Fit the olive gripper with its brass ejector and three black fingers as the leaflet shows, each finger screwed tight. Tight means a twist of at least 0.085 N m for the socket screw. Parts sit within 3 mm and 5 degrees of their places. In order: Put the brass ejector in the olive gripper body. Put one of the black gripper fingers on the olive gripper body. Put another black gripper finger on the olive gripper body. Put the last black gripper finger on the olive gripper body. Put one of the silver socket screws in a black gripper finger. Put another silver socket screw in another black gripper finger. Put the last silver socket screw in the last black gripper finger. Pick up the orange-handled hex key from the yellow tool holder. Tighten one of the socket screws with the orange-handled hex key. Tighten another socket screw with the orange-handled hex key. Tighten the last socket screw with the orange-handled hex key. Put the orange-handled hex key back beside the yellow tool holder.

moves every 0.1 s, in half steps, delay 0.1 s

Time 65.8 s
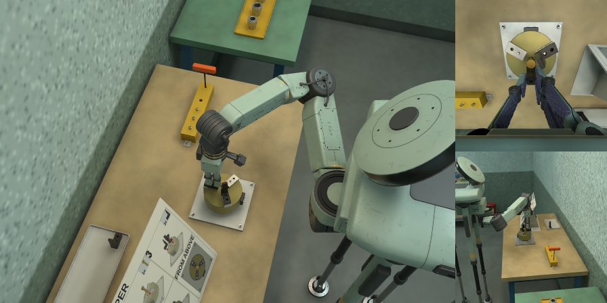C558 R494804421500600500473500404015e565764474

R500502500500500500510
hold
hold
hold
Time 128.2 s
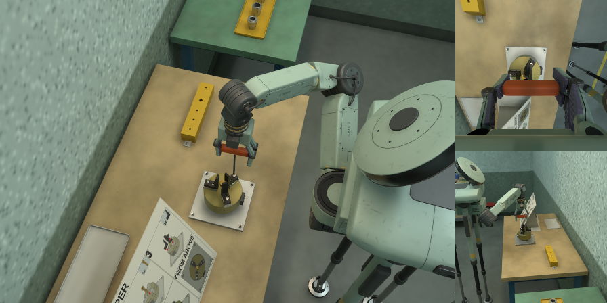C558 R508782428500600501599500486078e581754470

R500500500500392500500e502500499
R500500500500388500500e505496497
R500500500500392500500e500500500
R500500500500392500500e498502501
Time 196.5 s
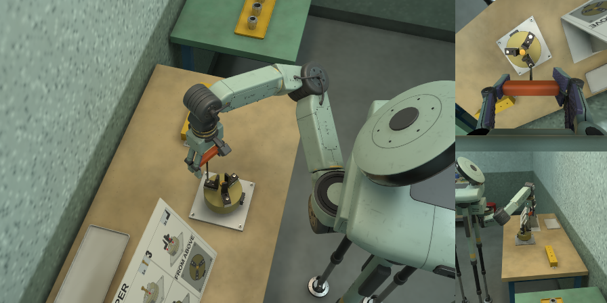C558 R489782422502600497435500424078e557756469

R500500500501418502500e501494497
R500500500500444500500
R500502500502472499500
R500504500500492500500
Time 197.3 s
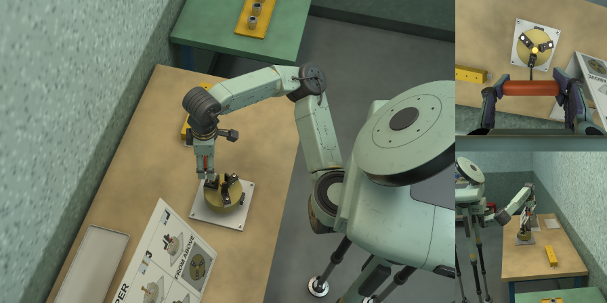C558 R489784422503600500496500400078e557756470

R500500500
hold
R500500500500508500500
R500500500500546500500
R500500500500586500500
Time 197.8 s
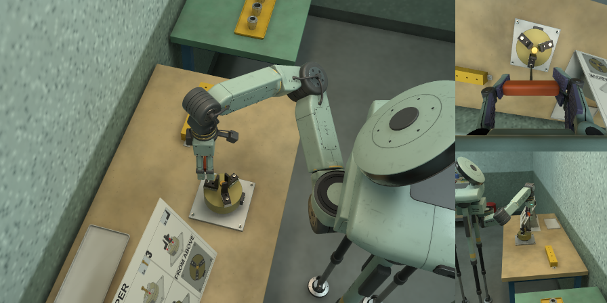C558 R489784422503600499490500401078e557756470

R500500500500606500500e543444479
R500500500501608502500e531464485
R499500498501610502500e508496498
R498500501500610500500e500508504
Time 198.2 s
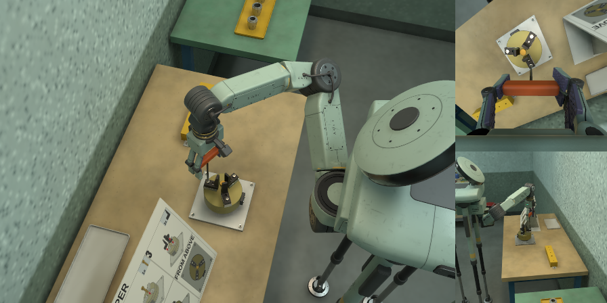C558 R489784422502600498423500436078e564747466

R498500501500610500500e505502502
R500500500501610502500e511498499
R500500500501612502500e507500501
R498500501500610500500e505502502
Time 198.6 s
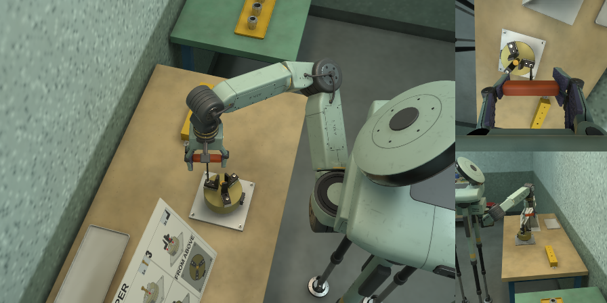C558 R489784422499600497401500514078e565748467

R498500501500608500500e499506503
R500500500501610502500e503502501
R500500500501608502500e504496500
R498500501500610500500e502498499
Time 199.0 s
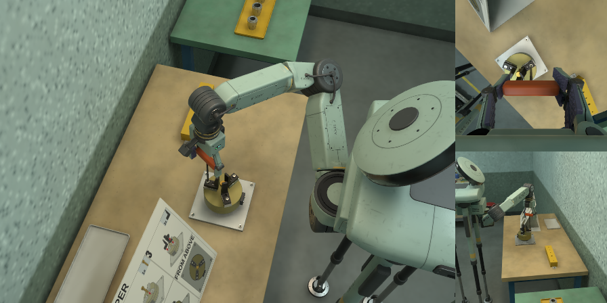C558 R489784422497600498442500582078e565749467

R498500501500610500500e499498498
R498500501500608500500e500492496
R500500500501610502500e499496498
R500500500501610502500e496500500
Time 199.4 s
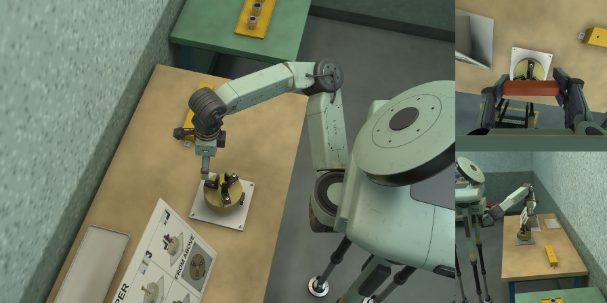C558 R489784422497600500520500598078e566747467

R500500500500608500500e491502500
R498500501500610500500e492500498
R500500500500610500500e495496496
R500500500500612500500e498494496
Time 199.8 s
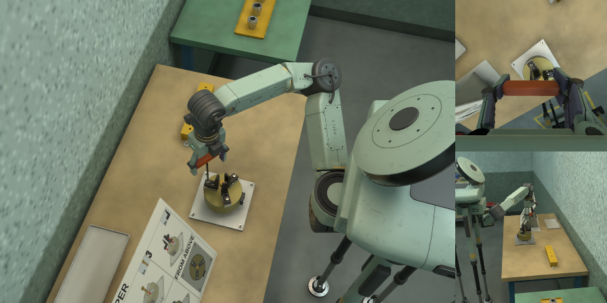C558 R489784423499600503585500553078e564747466

R500500500501610502500e496498500
R500500500500608500500e496500500
R500500500500610500500e499496498
R500500500500602500500e499498498
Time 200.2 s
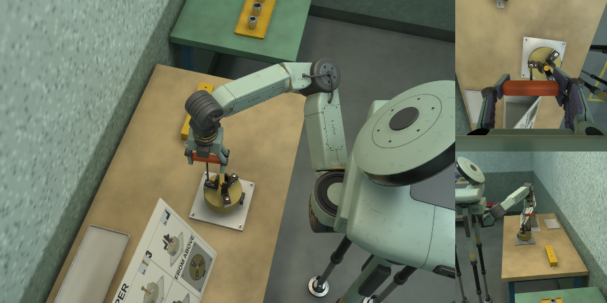C558 R489784423501600503596500473078e563746466

R500500500501564502500
Re501502502
hold
R498500501500500500500
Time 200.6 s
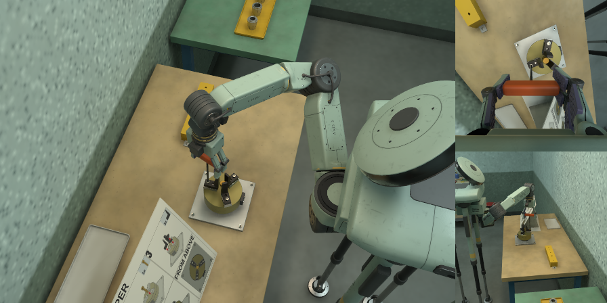C558 R489784422502600503579500439078e563746465

hold
hold
R500494500501490502500
R500488500501480502500
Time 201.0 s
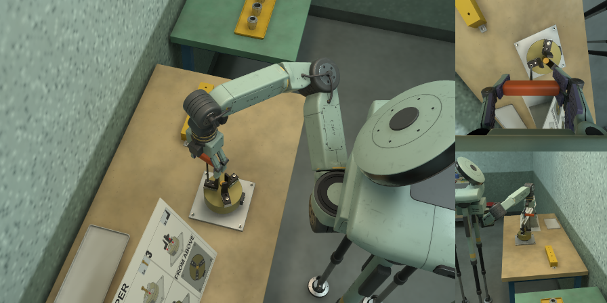C558 R489784423502600503580500439078e563746465

R500488500500472500500
R500494500500462500500
R500500500500434500500
R500500500500406500500
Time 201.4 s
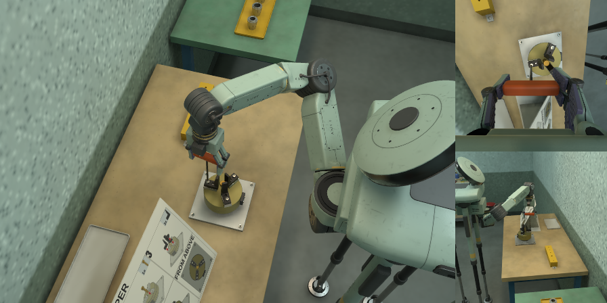C558 R489782423501600503593500462078e561748467

R500500500500392500500e482532512
R498500501502390499500e499506503
R500500500502390499500e507498501
R500500500500390500500e506504503
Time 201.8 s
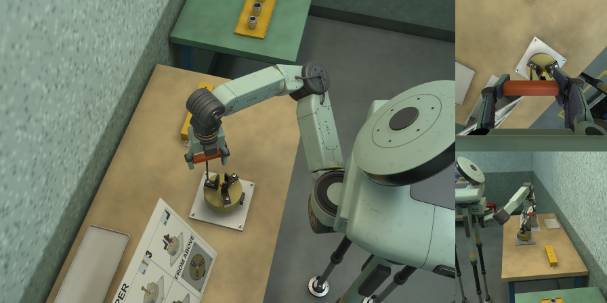C558 R489782423499600504592500539078e558754469

R500500500500388500500e505508504
R500500500500392500500e508502502
R499500498500390500500e507500501
R499500498500388500500e504504503
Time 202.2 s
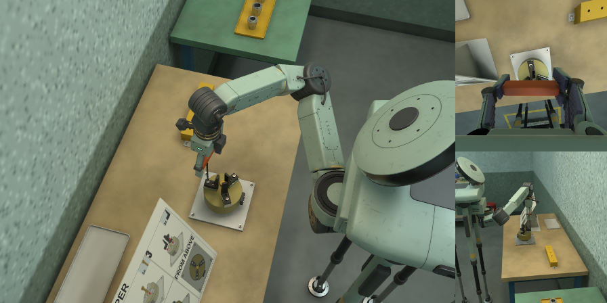C558 R489782423497600501534500594078e559755470

R500500500500390500500e500510504
R502500499500388500500e501504502
R502500499500390500500e503500501
R500500500500392500500e498502501
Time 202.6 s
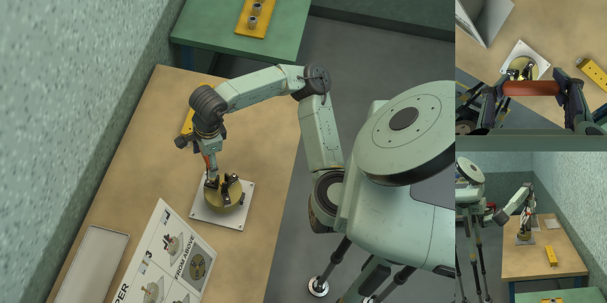C558 R489783422497600499453500588078e560756470

R500500500500392500500e496504500
R500500500500392500500e497500499
R500500500500390500500e496496497
R500500500500390500500e492498498
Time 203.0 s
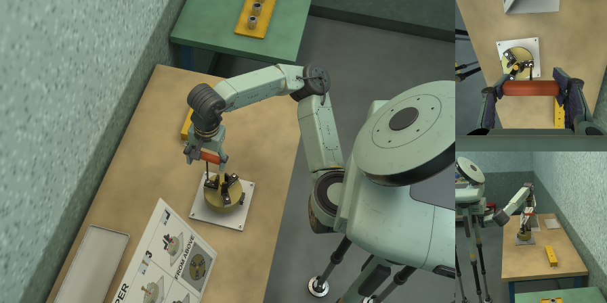C558 R489783422499600497404500527078e559757470

R502500499500390500500e492500498
R502500499500390500500e496494497
R500500500500390500500e502486495
R500500500500388500500e502486495
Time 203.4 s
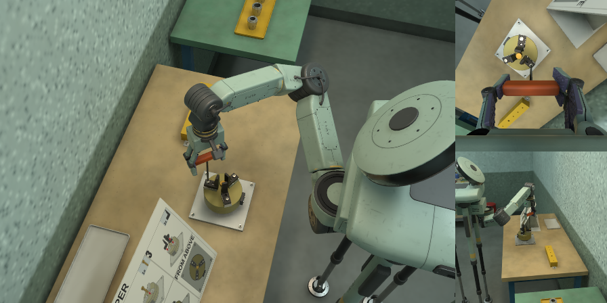C558 R489783422502600497415500448078e558756470

R501500502501392502500e496496497
R501498502501394502500e495498498
R500500500500416500500e489508501
R500500500502444499500e495500498
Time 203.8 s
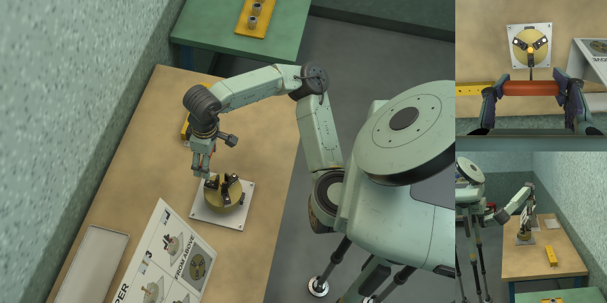C558 R489783423503600499476500403078e558755469

R500502500500472500500e506488494
R500504500500490500500e513482495
R500506500e508492498
R500508500e503500501
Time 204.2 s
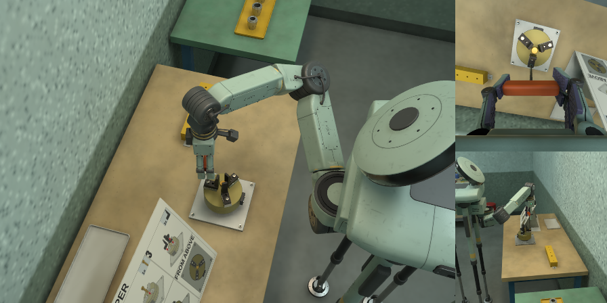C558 R489783422504600500495500400078e558754469

R500506500e501502502
hold
hold
hold
R500500500500544500500
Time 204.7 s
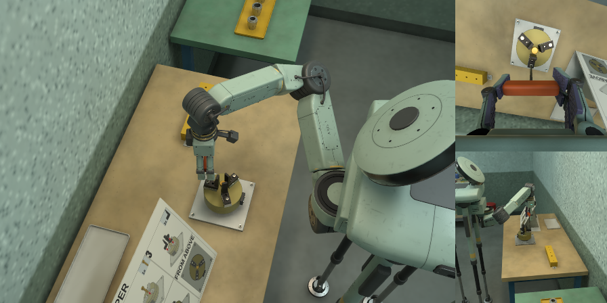C558 R489784422503600500494500400078e558754469

R500500500500590500500
R500500500500610500500e529466486
R500500500500610500500e515488494
R500500500500610500500e511496499
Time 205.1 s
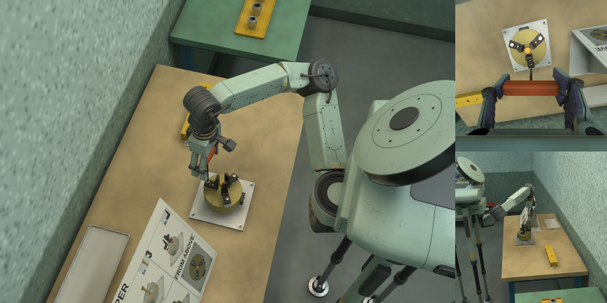C558 R489784422503600498445500417078e563748467

R499500498500610500500e509498500
R499500498500608500500e505502502
R498500501500610500500e505504502
R498500501500610500500e503508505
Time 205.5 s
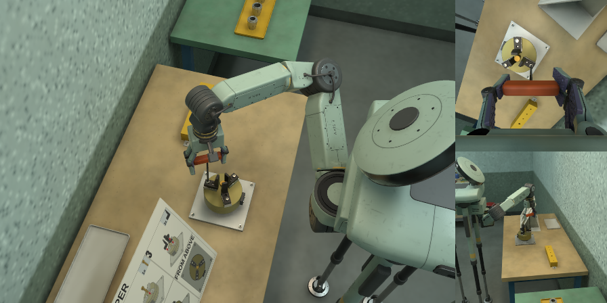C558 R489784422501600497401500484078e565748467

R500500500500612500500e504504503
R500500500501610502500e506498499
R500500500501608502500e504498500
R498500501500612500500e502498499
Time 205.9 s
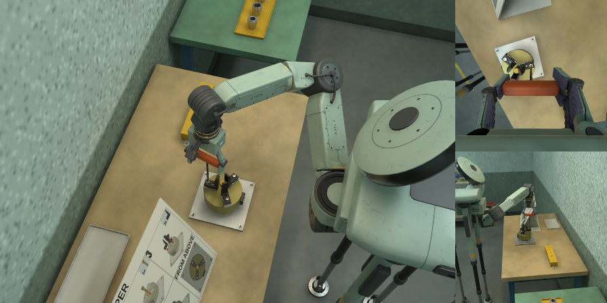C558 R489784422498600497420500560078e566748467

R498500501500612500500e496504502
R498500501500612500500e497500499
R498500501501610502500e501494497
R500500500501610502500e498496496
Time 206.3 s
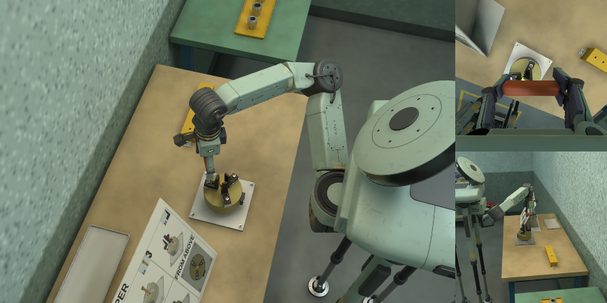C558 R489784422497600500491500600078e566748467

R500500500501610502500e495498498
R500500500500610500500e497492495
R499500503500610500500e497490495
R500500500500612500500e495498498
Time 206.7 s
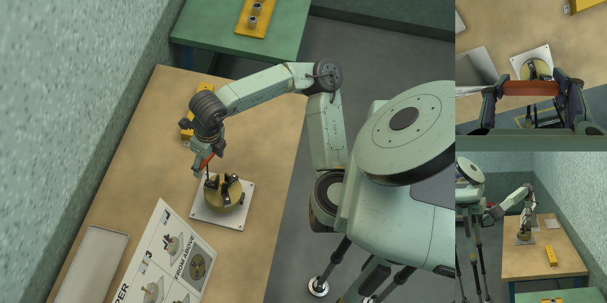C558 R489784422497600502566500576078e565747466

R500500500500610500500e488506502
R500500500500610500500e489506501
R500500500500612500500e500492496
R500500500500612500500e502490495
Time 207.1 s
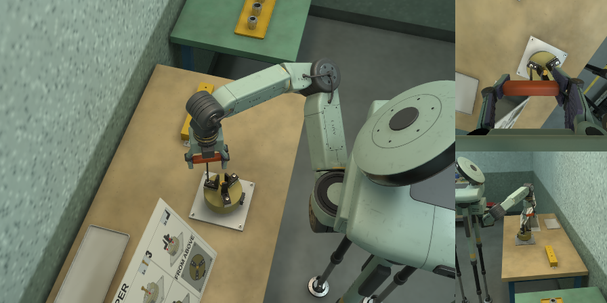C558 R489784423500600504600500503078e563747466

R500500500501604502500e501494497
R500500500501562502500
R500500500500522500500e501500502
hold
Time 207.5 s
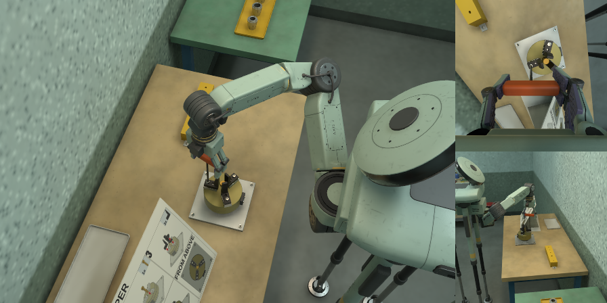C558 R489785423502600503579500439078e563745465

hold
R500494500500492500500
R500488500500482500500
R500488500500472500500
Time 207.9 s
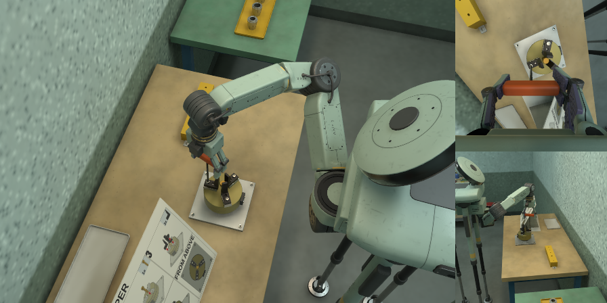C558 R489784423503600503580500439078e563746465

R500494500500460500500
R498498501500434500500
R498500501500406500500e468552520
R500502500500394500500e481538515
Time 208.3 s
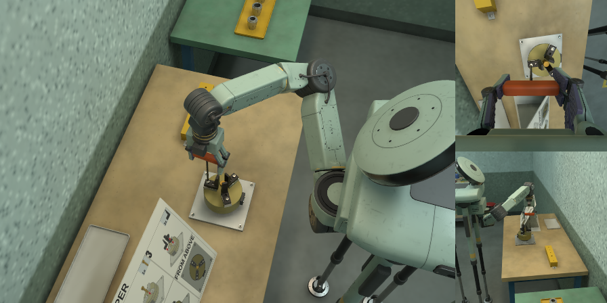C558 R489782423501600503595500469078e560750467

R500502500500392500500e498512505
R500500500503392501500e504504503
R500500500501392502500e504506503
R499500498500388500500e508502502
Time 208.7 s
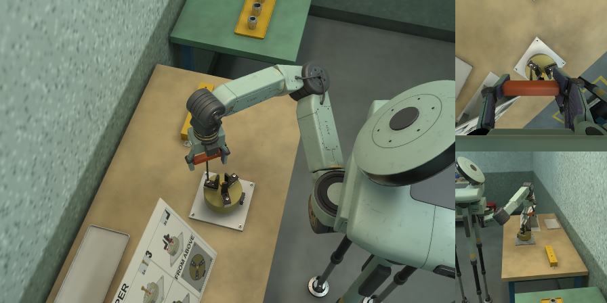C558 R489783423498600504589500546078e558755469

R500498500500388500500e510500501
R500498500500388500500e504506503
R499500498500392500500e502508504
R499502498500390500500e504504503
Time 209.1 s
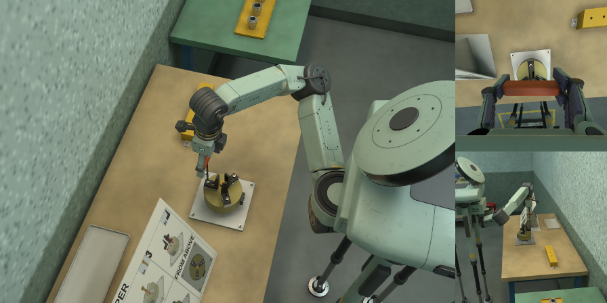C558 R489783423496600501526500597078e559756470

R502500499500392500500e504498500
R502500499500390500500e499506503
R500500500500388500500e496506502
R500500500500390500500e499498498
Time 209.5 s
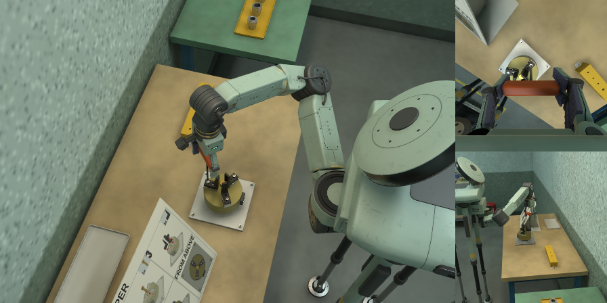C558 R489783422496600498447500585078e560757470

R500500500500390500500e502488495
R500500500500390500500e500490496
R500500500500388500500e495498498
R502500499500390500500e493500499
